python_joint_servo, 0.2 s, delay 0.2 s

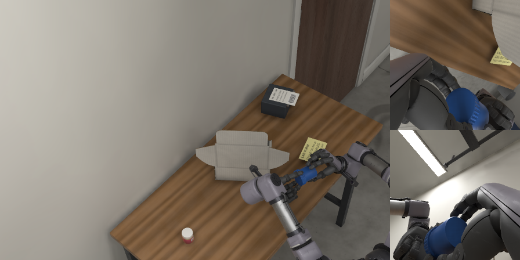R joints 37 4 35 129 -100 -98, 539 -32 204, 1 100 0, 9 0 100, 58, tips 15 11 124, 24 84 125, 5 83 125, -11 40 66, -27 38 59. L joints 25 -7 95 49 -106 110, 539 21 202, -1 -100 0, -8 0 100, 47, tips 15 -12 124, 23 -75 125, 5 -74 125, -12 -43 56, -28 -40 51. Torso joints 522. Base. Camera -271 745 1702, 60 -27 -75, -48 -87 -8
right.servo_j([0.651, 0.068, 0.613, 2.251, -1.739, -1.711])
right.gripper.move(0.058)
right.move_thumb(0.015, 0.011, 0.124)
right.move_index(0.024, 0.084, 0.125)
right.move_middle(0.005, 0.083, 0.125)
right.move_ring(-0.011, 0.040, 0.066)
right.move_little(-0.027, 0.038, 0.059)
left.servo_j([0.430, -0.123, 1.653, 0.849, -1.845, 1.915])
left.gripper.move(0.047)
left.move_thumb(0.015, -0.012, 0.124)
left.move_index(0.023, -0.075, 0.125)
left.move_middle(0.005, -0.074, 0.125)
left.move_ring(-0.012, -0.043, 0.056)
left.move_little(-0.028, -0.040, 0.051)
torso.move(0.522)
base.move(0.000, 0.000, 0.000)

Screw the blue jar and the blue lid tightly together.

right.servo_j([0.644, 0.054, 0.629, 2.243, -1.723, -1.712])
right.gripper.move(0.059)
right.move_thumb(0.015, 0.010, 0.125)
right.move_index(0.024, 0.083, 0.125)
right.move_little(-0.027, 0.038, 0.060)
left.servo_j([0.430, -0.122, 1.654, 0.851, -1.845, 1.916])
left.gripper.move(0.032)
left.move_thumb(0.018, -0.044, 0.117)
left.move_index(0.022, -0.058, 0.121)
left.move_middle(0.005, -0.061, 0.121)
left.move_ring(-0.012, -0.042, 0.056)
